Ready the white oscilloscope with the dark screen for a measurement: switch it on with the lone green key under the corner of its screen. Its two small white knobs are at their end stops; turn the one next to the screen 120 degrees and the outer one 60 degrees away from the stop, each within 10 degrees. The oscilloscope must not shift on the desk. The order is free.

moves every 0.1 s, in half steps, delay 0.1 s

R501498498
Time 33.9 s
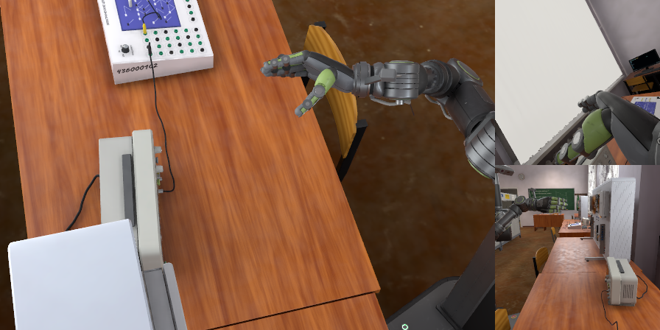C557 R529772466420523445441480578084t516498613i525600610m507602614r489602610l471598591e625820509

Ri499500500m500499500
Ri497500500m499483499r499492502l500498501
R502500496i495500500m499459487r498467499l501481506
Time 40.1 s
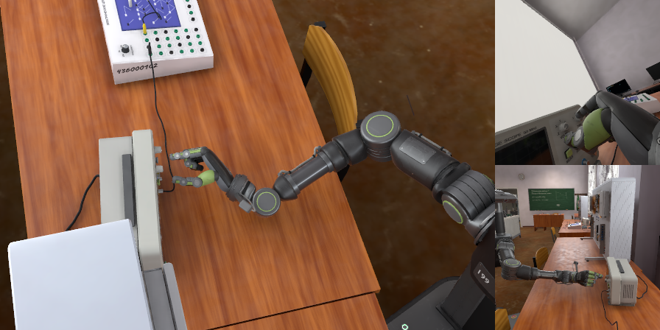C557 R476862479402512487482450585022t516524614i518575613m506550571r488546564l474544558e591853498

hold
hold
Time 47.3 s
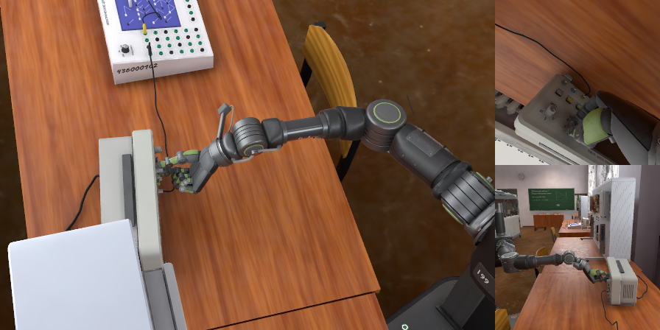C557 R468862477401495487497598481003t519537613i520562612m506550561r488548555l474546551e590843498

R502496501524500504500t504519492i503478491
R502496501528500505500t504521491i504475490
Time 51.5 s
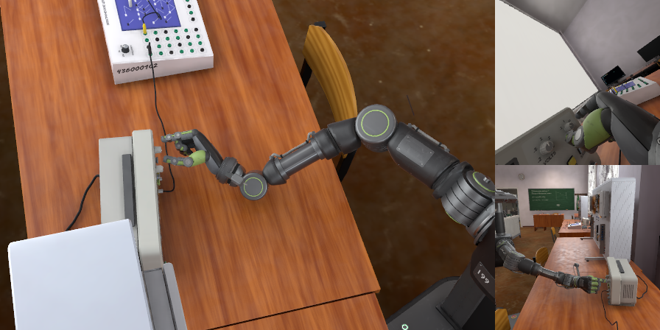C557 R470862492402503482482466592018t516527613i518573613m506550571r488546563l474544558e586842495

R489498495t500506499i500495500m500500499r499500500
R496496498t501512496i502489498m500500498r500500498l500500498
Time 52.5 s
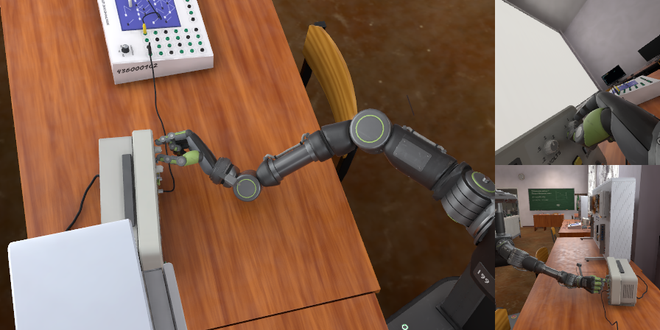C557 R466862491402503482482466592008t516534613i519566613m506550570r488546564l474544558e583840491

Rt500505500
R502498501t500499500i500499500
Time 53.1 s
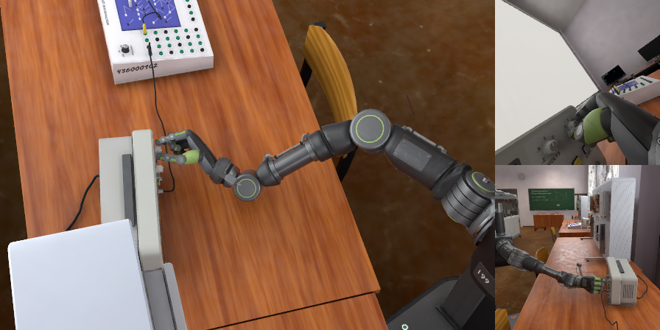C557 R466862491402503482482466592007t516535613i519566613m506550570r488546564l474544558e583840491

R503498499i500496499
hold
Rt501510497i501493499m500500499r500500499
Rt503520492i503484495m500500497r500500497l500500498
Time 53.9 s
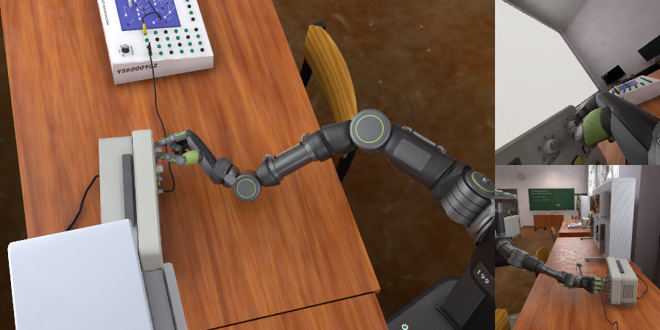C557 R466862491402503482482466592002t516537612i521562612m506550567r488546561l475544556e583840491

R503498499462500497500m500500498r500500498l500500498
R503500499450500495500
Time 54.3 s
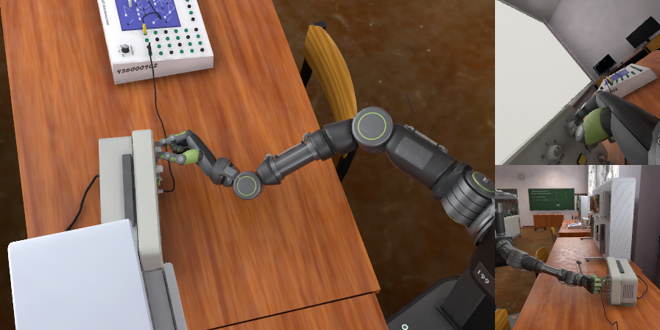C557 R466862491402501482482487597002t514538612i520561612m506550565r488546559l475544554e584840493

R503500499430500491500t508525488m500500498r500500498l500500498
R503500497430498491500
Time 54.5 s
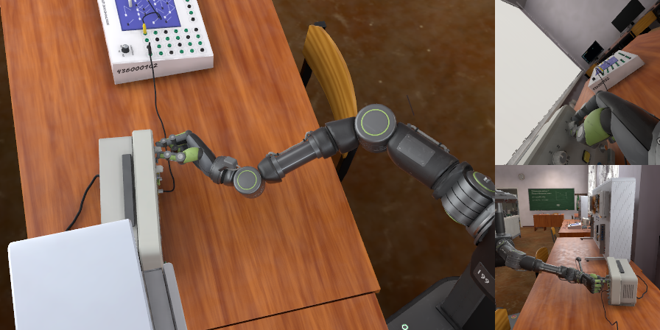C557 R466862491402499482482509598001t512538612i521561612m506550563r488546558l475544553e585840494

R503500497430498491500t512526488i503478491m500500498r500501498l500501499
R503500497430500491500
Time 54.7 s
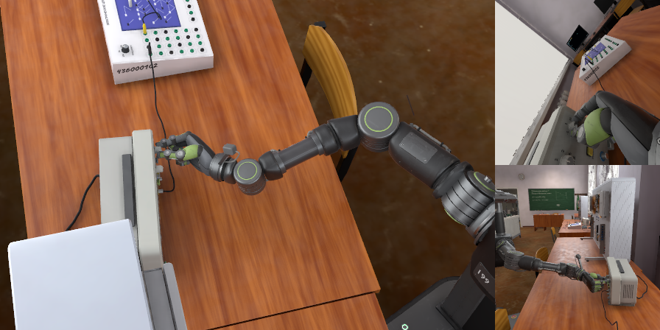C557 R466862491402498482483532593001t511538612i521560612m506550562r488546557l475544552e587841496

R503498497433500490500
R503498497438500492500
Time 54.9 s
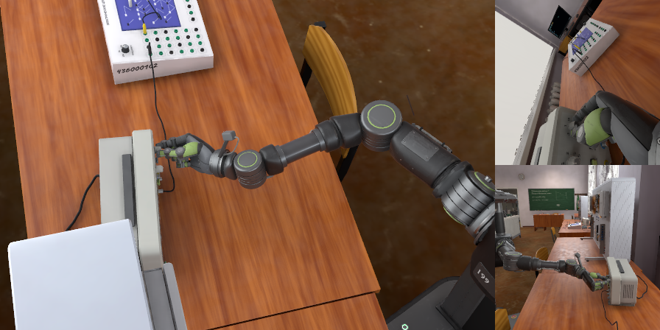C557 R466862491402497483484553583002t513537612i520560612m506550561r488547556l474545551e588842497

R503496497451500493500
R503496497467500495500
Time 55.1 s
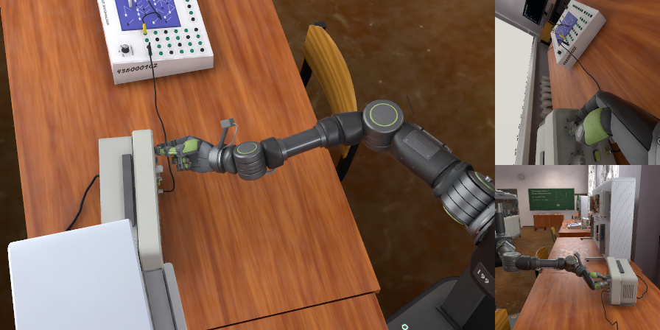C557 R466862491401496483486570570002t515537613i519561612m506550561r488547556l474545551e589843498

R503496499487500499500
R503496499510500502500
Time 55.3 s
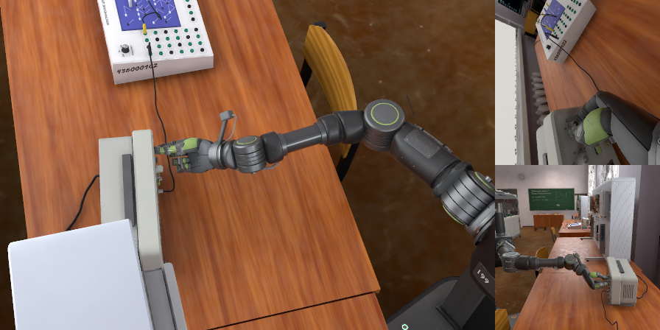C557 R467862491401496484487579560002t515537613i519561612m506550561r488547556l474545551e589843498

R503496499523500503500
R503496499527500503500
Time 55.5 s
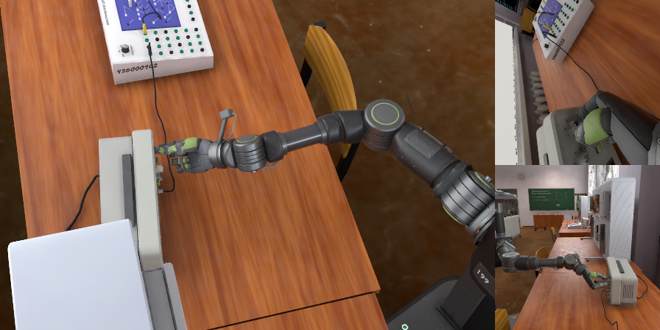C557 R466862491401496484487578561002t515537613i519561612m506550561r488547556l474545551e589843498

R503496499523500503500
hold
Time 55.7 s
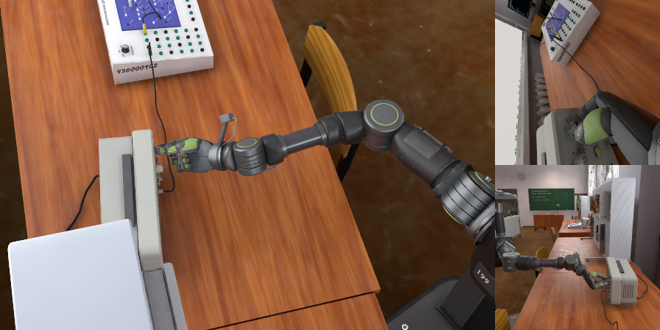C557 R467862491401497483486572568002t516537613i519561612m506550561r488547556l474545551e589843498

hold
hold
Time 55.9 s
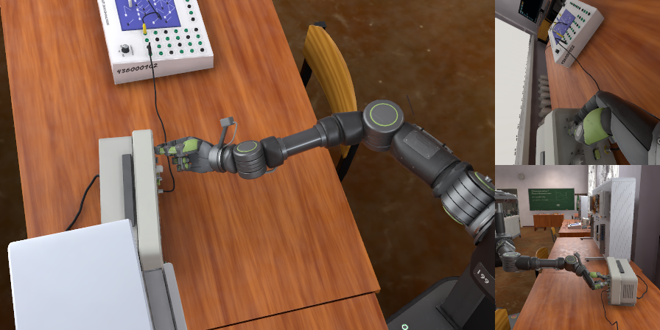C557 R467862491401497483486568572003t517537613i519561612m506550561r488547556l474545551e589843498

Rt504514495i502489497
Rt499500500i500501500
Rt500499500
Rt500499500i499501500
Rt501498499i500502500
Rt501498500i500503501
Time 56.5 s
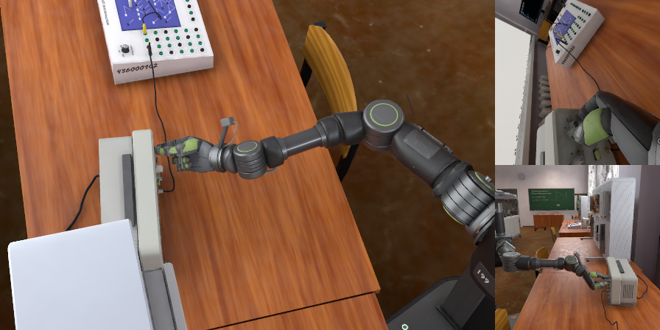C557 R467862491401497483486568572006t516535613i519563612m506550561r488547556l474545551e589843498

Rt501493500i499510501m500500504r500499502l500499503
Rt500494501i498511501m500499506r500499505
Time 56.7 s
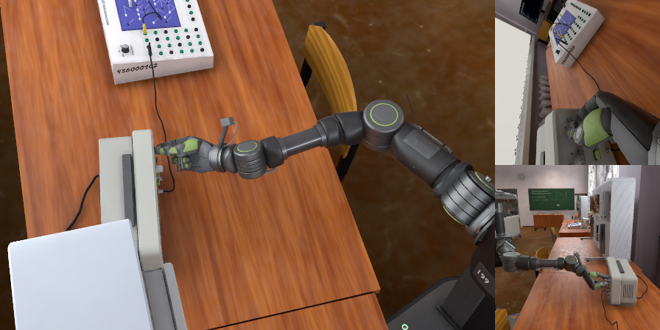C557 R467862491401497483486568572007t517534613i519564612m506550561r488547556l474545551e589843498

Rt500497500i499506500l500499505
Rt499500500m500500502
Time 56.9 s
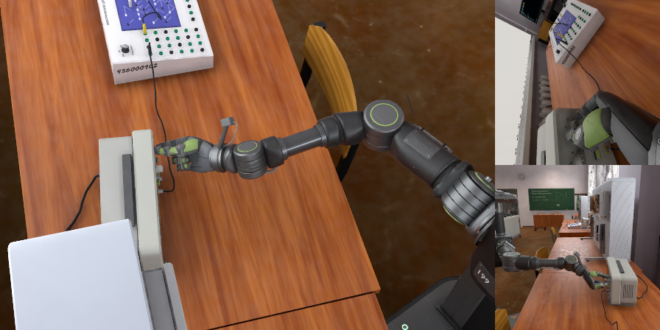C557 R467862491401497483485568572015t517529613i518571613m506550565r488546558l474544553e589843498

R506500500i500499500m500500502r500500502l500500503
R517498501
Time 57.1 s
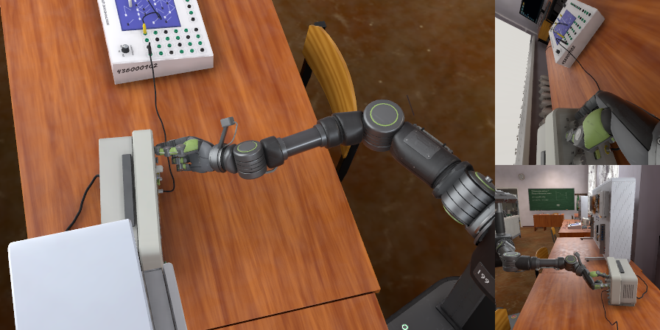C557 R467862491401497483486568572015t517529613i518572613m506549567r488546560l474544556e589843498

R529498497497500501500m500500502r500500503
R539498488492500499500m500500502l500500501
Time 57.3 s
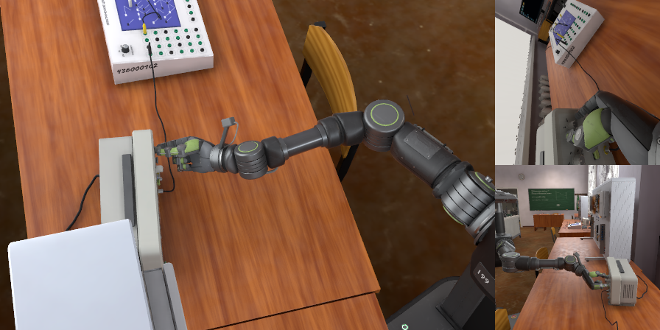C557 R468862491401497483486568572015t516529613i518572613m506549568r488546561l474544557e590844499

R543500468484500498500
R545504443478500495500m500501502
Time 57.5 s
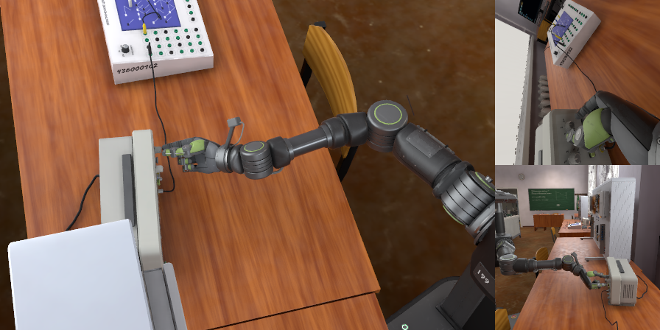C557 R471862490401497483486570570015t516529613i518572613m506549569r488546563l474544558e593847501

R543508416472500495500
R537510399470502494500
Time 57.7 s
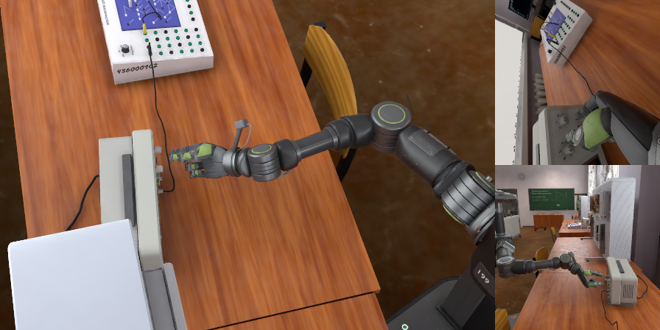C557 R475862486401497484487575565015t516529613i518572613m506549570r488546564l474544558e595849502

R530510389468502493500
R523510386468500493500
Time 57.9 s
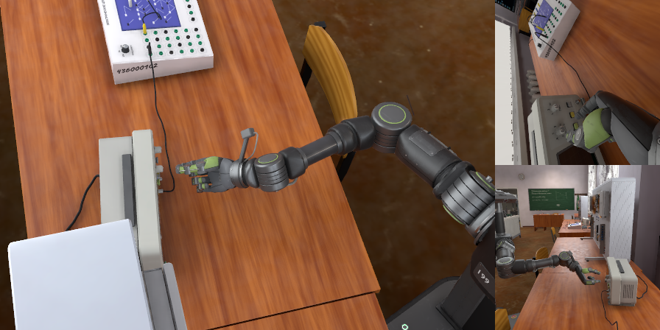C557 R479863476401497484489581557015t516529613i518572613m506550571r488546564l474544558e594849502

R519512387466500493500
R515512385466500493500
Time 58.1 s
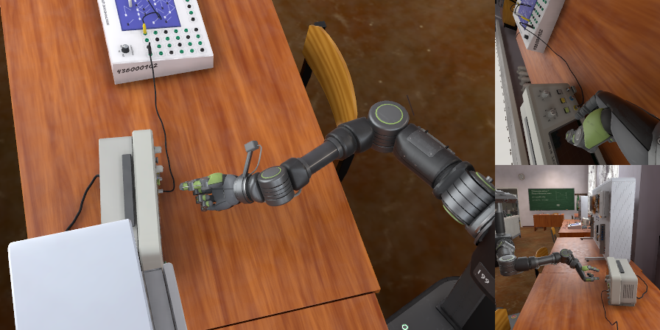C557 R482864466401498485491587548015t516529613i518572613m506550571r488546564l474544558e592846500

R510512385466500493500
R506514386466500493500
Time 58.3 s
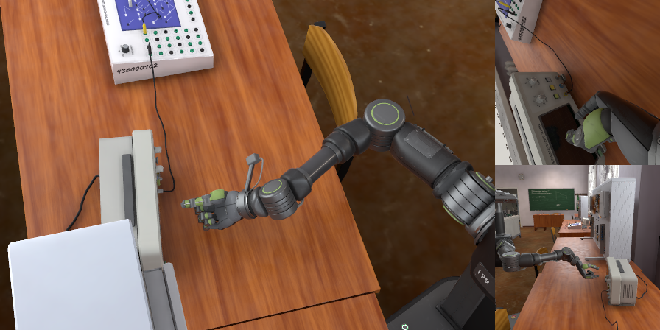C557 R483866455401498486493592538015t516529613i518572613m506550571r488546564l474544558e588841497

R499514392468500493500
R491514401470500494500
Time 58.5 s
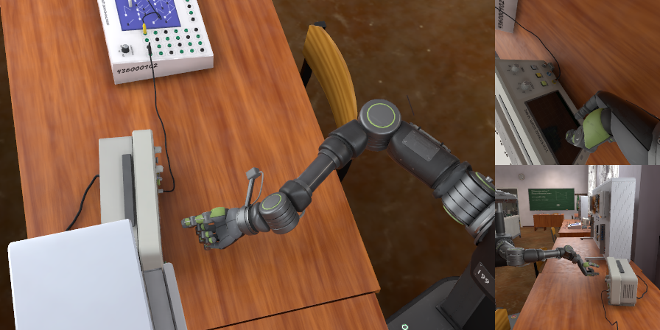C557 R484867444401499486495596528015t516529613i518572613m506550571r488546564l474544558e584835492

R483512420474500496500
R479512446480500496500
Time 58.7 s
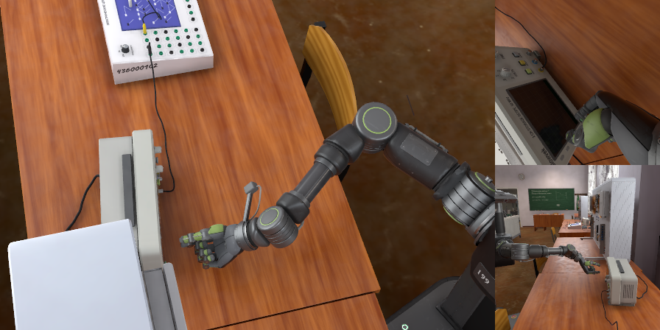C557 R483869434401499486497598518015t516529613i518572613m506550571r488546564l474544558e580831486

R482506471488500497500
hold
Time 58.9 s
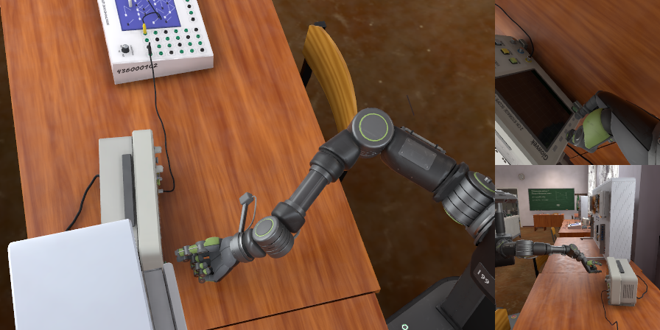C557 R481870428401500487498599511015t516529613i518572613m506550571r488546564l474544558e578828481

R499498497
hold
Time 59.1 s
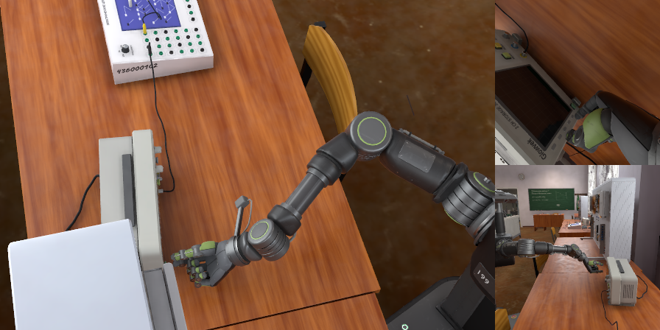C557 R479871426401500487499600508015t516529613i518572613m506550571r488546564l474544558e577828480

hold
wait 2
Rt513504500i500510500m500500504r500500501
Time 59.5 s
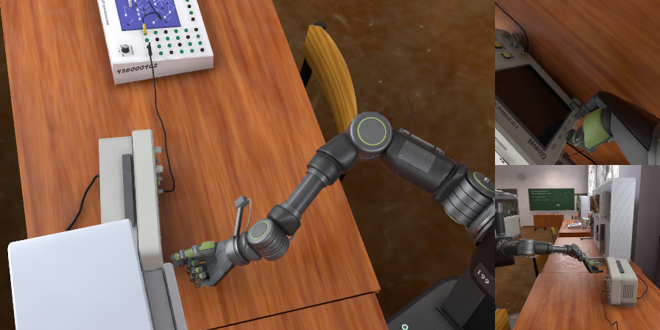C557 R479871426401500487499600508015t516529613i518572613m506550571r488546564l474544558e577828480

Rt534519493i502532495m499510525r500500512l500500505
Rt544535480i504549482m498545539r497522537l497506522
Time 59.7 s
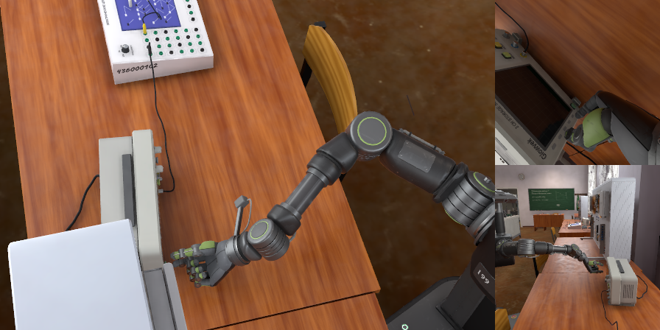C557 R479871426401500487499600508016t524531613i518578613m506550574r488546565l474544558e577828480

Rt532547467i508546476m499581520r495564536l489535534
Rt504548462i508528481m500578493r494580512l482562517
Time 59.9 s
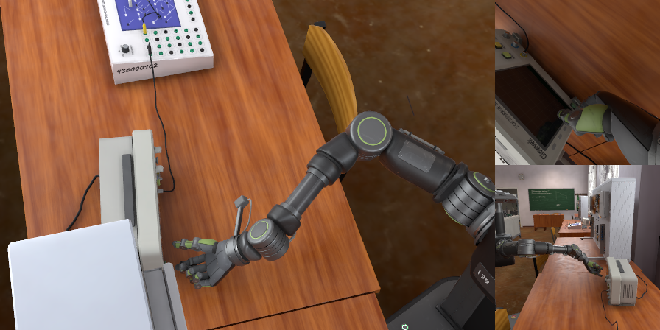C557 R479871426401500487499600508024t558553602i520610605m505575608r486554592l475546574e577828480

Rt491532474i507512489r497565485l487561495
Rt491515489i504504495m500509493r500523488l493533487
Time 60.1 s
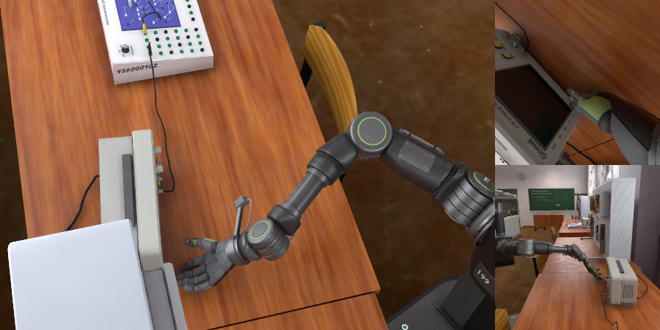C557 R479870426401500487499600508027t564584576i526627592m505628602r482614602l459589592e577828480

Rt494504499i502500500m500499500r500505495l500508494
Rt495495508i502491508m500463511r501483510l501496503
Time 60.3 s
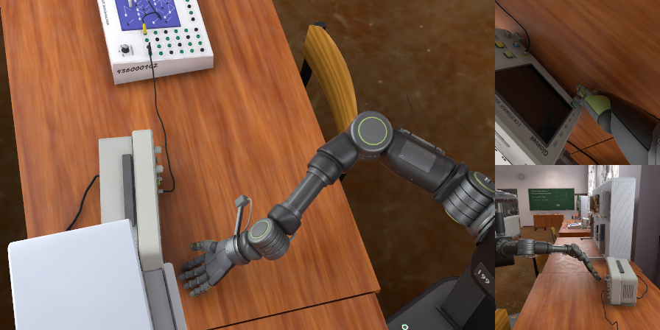C557 R479870426401500487498600508021t558591571i528629590m505629601r482627593l456608581e577828480

Rt489488513i502484512m500427493r504440509l507466512
Rt481483514i502483512m501426463r505420478l514439494
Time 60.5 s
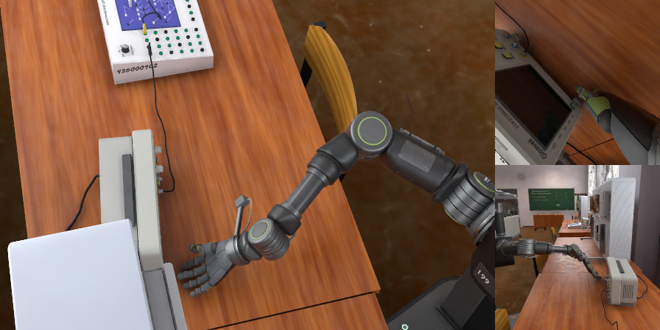C557 R479871427401500487499600508011t556588576i530623595m505607610r483616600l458604585e577828480

Rt479487508i501489507m502457453r504441456l514444470
Rt486490503i500494504r502477460l515472464
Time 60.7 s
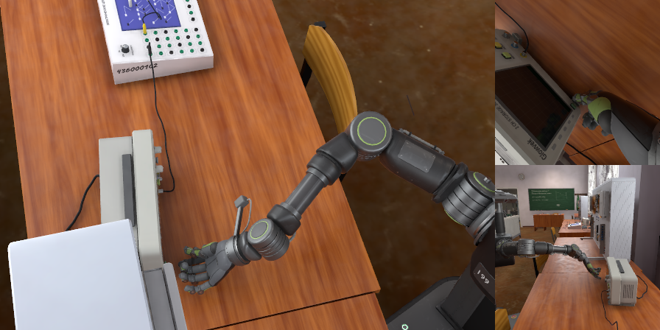C557 R479871427401500487499600508000t544581587i531612603m506550583r487553590l462555587e577828480

Rt493491500i499493503r501497482l506495478
Rt498492499m500500496r500500495
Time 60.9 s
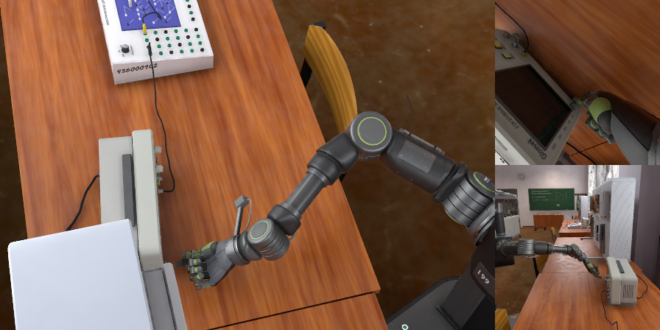C557 R479871427401500487499600508000t536579591i531609605m506546565r488544563l474542560e577828480

R500498500t498492496r500500496l500500496
R490500498t499493498
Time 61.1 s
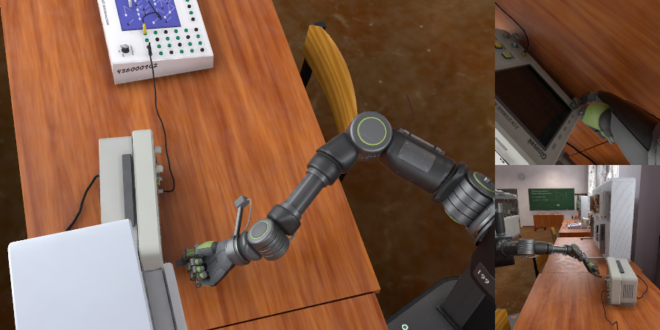C557 R479871427401500487499600509000t534577589i530605607m506546563r488544561l474542556e577828480

R480502496500498500500
R478502495t499498499r500500499l500500499
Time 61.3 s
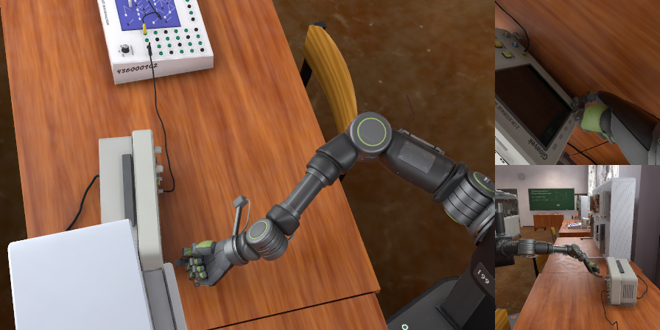C557 R478871426401500487499600508000t534573588i530604607m506546563r488544558l474542554e577828479

R482502497
R486498497
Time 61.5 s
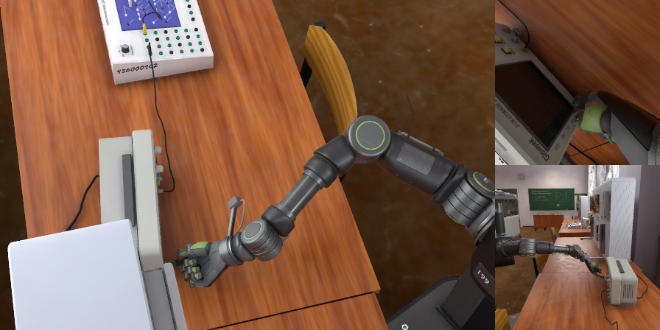C557 R475871426401500486499600508000t533572588i530604607m506546563r488544558l474542554e576827477

R488498497t500499500
hold
